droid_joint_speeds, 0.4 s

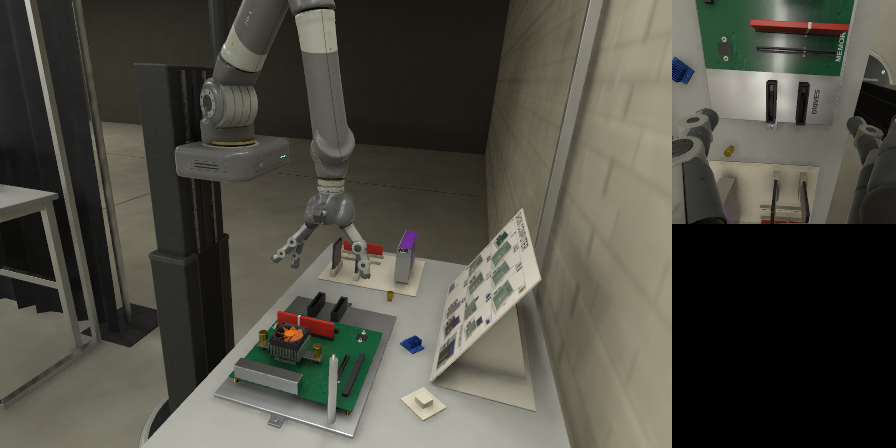R joints 24 31 7 140 -60 11 -145, 391 -127 146, 4 -10 -99, -100 -1 -4, 151, tips 0 -89 176, 30 123 159, 0 86 178, -30 125 157. Torso joints 956. Base. Camera 674 -950 566, -29 89 -34, 95 32 3

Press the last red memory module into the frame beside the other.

[-0.30, -0.04, 0.42, 0.05, 0.36, 0.16, 0.23, 0.01, 0.000, 0.000, 0.000, 0.000, 0.000, 0.000, 0.000, 0.000, 0.000, 0.000, 0.000, 0.000, 0.002, 0.000, 0.000, 0.000]
